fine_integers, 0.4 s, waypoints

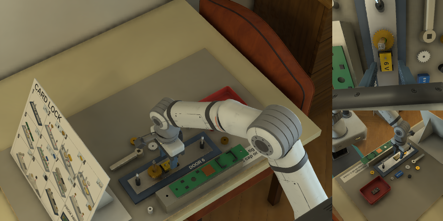R 549 215 848, -1 0 -100, 99 12 -1, 44. Camera -289 591 2261, 56 -25 -79, -45 -89 -3
54902,21500,84760,-20802,-23492,56,4394

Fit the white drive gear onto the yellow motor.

62251,22492,84541,-20945,-23444,158,4794
